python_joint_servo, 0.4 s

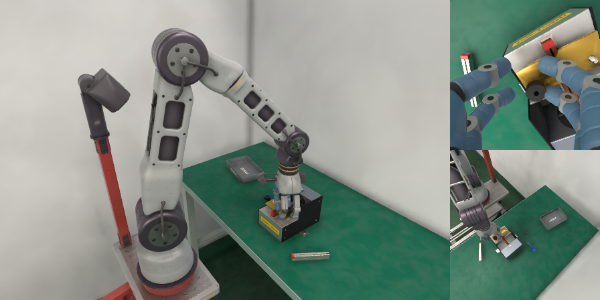R joints 15 7 129 1 43 -78, 681 -99 105, 1 1 -100, 47 88 1, 27, tips 18 -21 146, 18 22 147, -18 29 148, -18 -19 147. Torso joints 305. Base. Camera 118 -625 715, 48 74 -46, 83 -56 -3
arm.servo_j([0.267, 0.122, 2.260, 0.012, 0.750, -1.358])
arm.gripper.move(0.027)
arm.move_thumb(0.018, -0.021, 0.146)
arm.move_index(0.018, 0.022, 0.147)
arm.move_middle(-0.018, 0.029, 0.148)
arm.move_ring(-0.018, -0.019, 0.147)
torso.move(0.305)
base.move(0.000, 0.000, 0.000)

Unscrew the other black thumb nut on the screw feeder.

arm.servo_j([0.183, 0.113, 2.273, 0.006, 0.751, -1.272])
arm.move_middle(-0.018, 0.018, 0.146)
arm.move_ring(-0.018, -0.021, 0.147)
